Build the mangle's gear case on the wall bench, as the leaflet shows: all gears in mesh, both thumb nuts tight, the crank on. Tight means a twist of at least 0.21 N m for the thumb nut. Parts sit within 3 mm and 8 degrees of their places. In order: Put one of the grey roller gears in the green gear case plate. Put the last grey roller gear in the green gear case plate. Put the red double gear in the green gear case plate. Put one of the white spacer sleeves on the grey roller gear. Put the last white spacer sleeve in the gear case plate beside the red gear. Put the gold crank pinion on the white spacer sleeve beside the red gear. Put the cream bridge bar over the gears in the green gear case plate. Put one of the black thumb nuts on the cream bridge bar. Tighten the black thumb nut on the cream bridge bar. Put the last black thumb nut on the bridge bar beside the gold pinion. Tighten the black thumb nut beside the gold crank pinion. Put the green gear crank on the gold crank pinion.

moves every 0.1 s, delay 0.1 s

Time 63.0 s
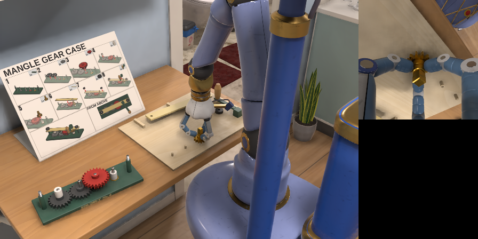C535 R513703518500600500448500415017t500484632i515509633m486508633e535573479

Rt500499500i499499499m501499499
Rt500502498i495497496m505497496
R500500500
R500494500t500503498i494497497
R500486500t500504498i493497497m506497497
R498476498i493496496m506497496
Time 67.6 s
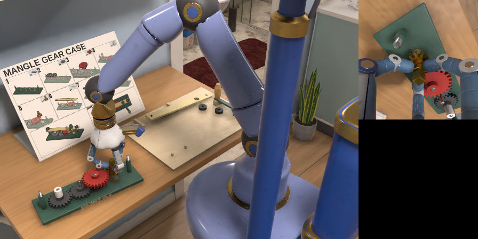C535 R448696473502600497457498410016t500484633i514508633m487508633e507579470

R500500500500500499500t500504498i493497496m506497497
Rt500500501i499500500m501500500
Rt500499500i501500500m499500500
Rt500498500i502501500m498501500
Rt500497500i502501500m497501500
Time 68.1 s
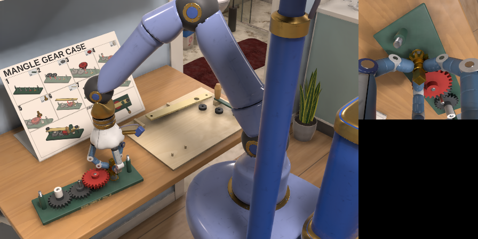C535 R448696473503600497457498410017t500483633i515509633m486508633e507579470

Rt500496500i503502500m497502500
Rt500495500i504502500m495503500
Ri503502499
hold
Rm499500500
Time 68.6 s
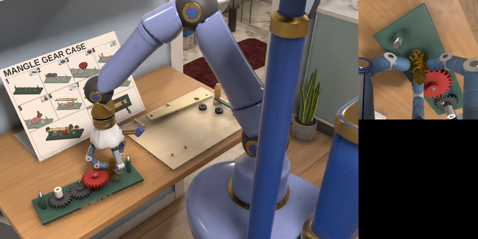C535 R448696473503600497457498410028t500478633i519511633m481511633e507579470

R500497501
R500493500
R500486500
R501479501
R505477509501501500500t500495500i504503500m496503500
R511482521501503500500t500490500i509505500m491505500
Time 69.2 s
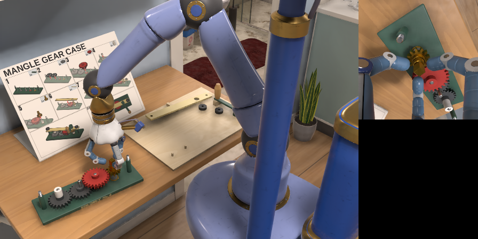C535 R448689473503600497457498410029t500477633i520511633m481511633e511576468

R519490535501505499500m492505500
R526497547501506499500
R529501553502507499500
R530504555503508499500
R529505554503508498500
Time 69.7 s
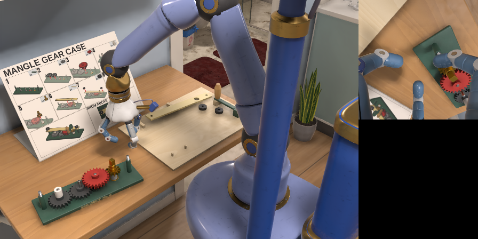C535 R461686495503600499448501415048t500467633i528516633m472516633e519574472

R529506554503507498500
R529506554503507499500
R530506554503507499500
R530505554503508499500
R530506555503508499500
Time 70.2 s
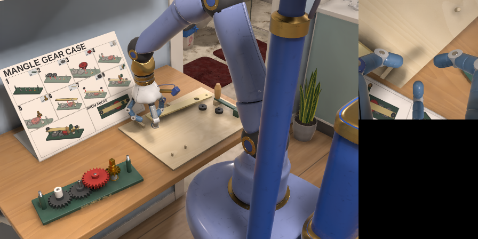C535 R477689523506600502437506423049t500467633i528516633m472516633e523577482

R530506555503507500500
R530506555503507500500
R529505552503507499500
R527505548503507499500
R522504541503506500500
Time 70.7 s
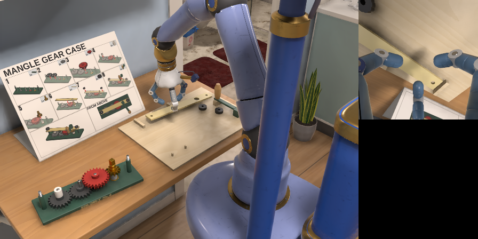C535 R493692552508600505427509432049t500467633i528516633m472516633e526584494

R516503530502504500500
R510502520502503500500
R506501512
R504501507
hold
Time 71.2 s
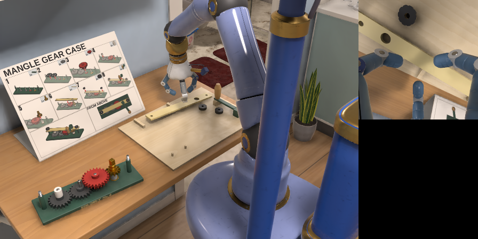C535 R500693564508599507423511437049t500467633i528516633m472516633e528588499

hold
hold
hold
R500509503
R501519505
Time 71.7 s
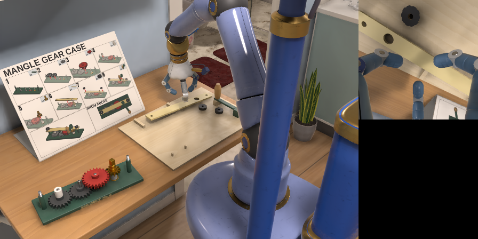C535 R500694565508599508423511437049t500467633i528516633m472516633e527589500

R501524505
R501522503t500503500i497498500m502499500
R501516501t500509500i492496500m507496500
R500510501t500512500i489494500m510494500
R500505500t500509500i490494500m510494500
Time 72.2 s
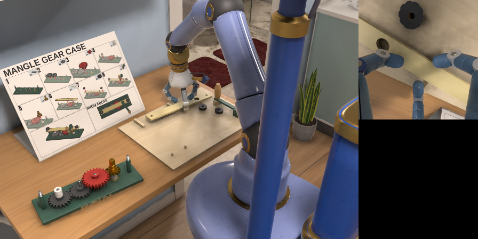C535 R500704567508599507423511437040t500473633i524514633m476514633e526594505

Rt500505499i501501499m501500499
Rt500503500i501502499
hold
hold
Rt500498499i496499498m504498498
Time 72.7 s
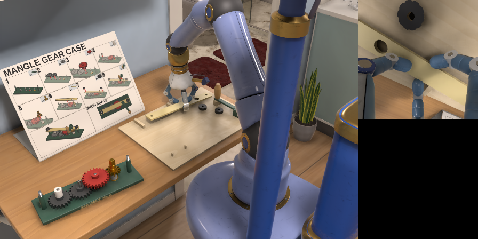C535 R500704567508599508423511437033t500481632i525514633m477513633e526594505

Rt500503497i490495495m510494495
Rt500507495i485492491m515491491
Rt500508495i484492491m516492490
Rt500505498
Ri485496492m515496491
R500498500m515497492
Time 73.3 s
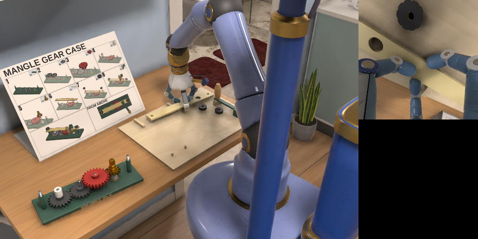C535 R500705567508599507423511437023t500488627i523508631m478507631e526594505

R500497500500500501500
R500496500499500502500
R501495500497500504500
R501495500496500505500
R501493500495500506500
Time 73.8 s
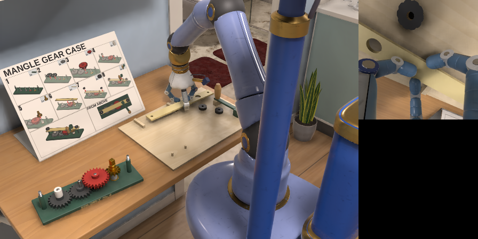C535 R500704567503600504422505437022t500489627i523508631m479506631e529594506

R500491501494500507500
R501487501494500507500
R501485500494500507500
R499483498495500506500
R498483496497500504500
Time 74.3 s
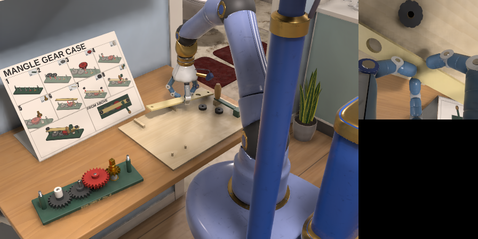C535 R500698566493600495423491437022t500489627i523508631m478506631e536594507

R495482492
R493483489
R493487490
R495492493
R498495497
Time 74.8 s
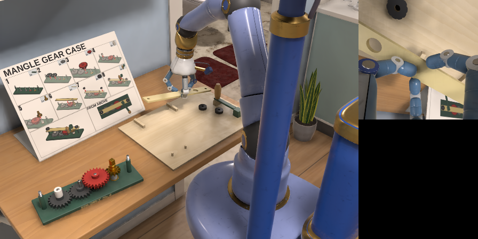C535 R497691562490599494423489437022t500489627i523508631m478506631e536589503

hold
R500498499499499501500
hold
R500499500500500500500
hold
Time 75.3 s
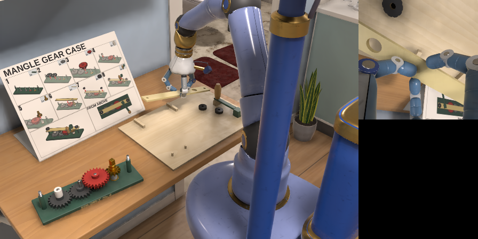C535 R497690562490599493423488437022t500489627i523508631m478506631e536589503

hold
R497493495
R493488488
R487488478501500499500
R481490469501501498500
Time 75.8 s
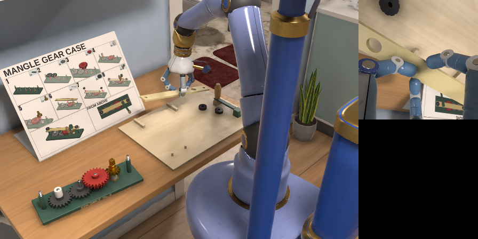C535 R495688559490599494423489437022t500489627i523508631m478506631e535586499

R476492461500501498500
R473494457500501498500
R472497455501501498500
R472498454501501498500
R473498455501500498500
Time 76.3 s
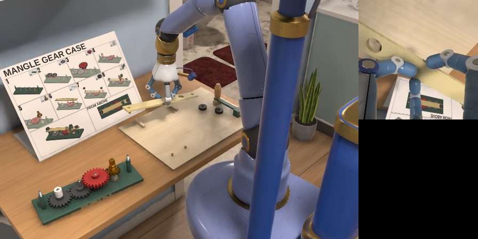C535 R480686535494600497421494439022t500489627i523508631m478506631e528578487

R472498455500500498500
R472498455500501498500
R472499455501501497500
R472498455
R473499455501501498500
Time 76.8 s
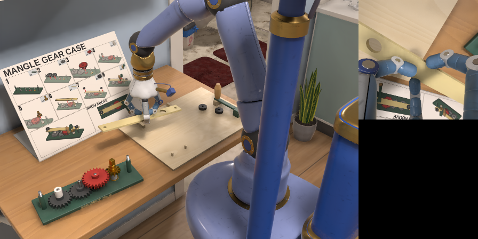C535 R466686514499600499421498439022t500489627i523508631m478506631e521576477

R473498455501501498500
R472498454501501498500
R472499455500501498500t500499501
R473499456500500498500
R473499456501500498500
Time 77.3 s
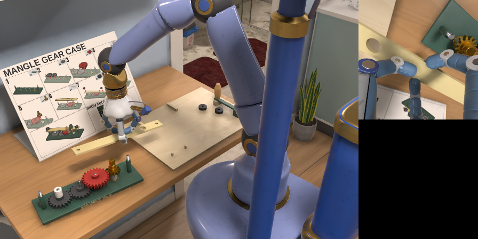C535 R450686488503600501420503441022t500489627i523508631m478506631e512577470

R473498456501501498500
R475498459
R478499464501500499500
R482499471
R486498478500500499500
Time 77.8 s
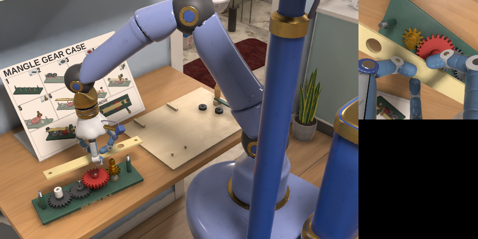C535 R438686470507600503419507441022t500489627i523508631m479506631e502580464

R491499485
R495499491
R497498495
hold
hold
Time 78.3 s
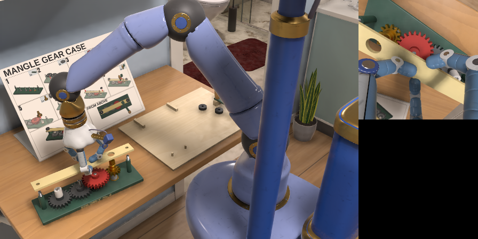C535 R434686464507600503419508442022t500489627i523508631m479506631e499582463

hold
R501504501502501501500
R501508501503502502500
R500510501
R500509500501501501500
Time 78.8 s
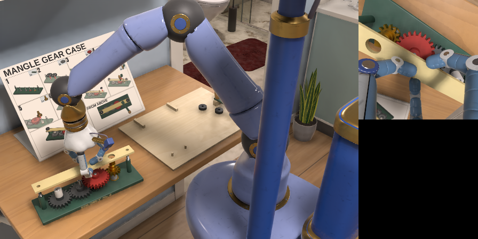C535 R434689464506600505418508443022t500489627i523508631m479506631e498582462

R500509500
R500507500
R501504500
hold
hold
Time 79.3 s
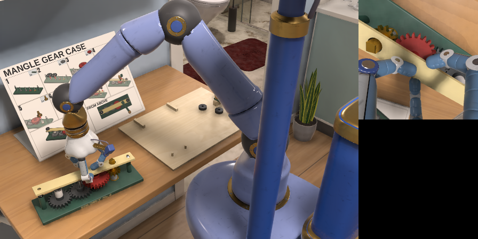C535 R434692464506600506418508444023t500488627i523508631m479506631e497583462

hold
hold
R500498500
R500498500500499500500
hold
hold
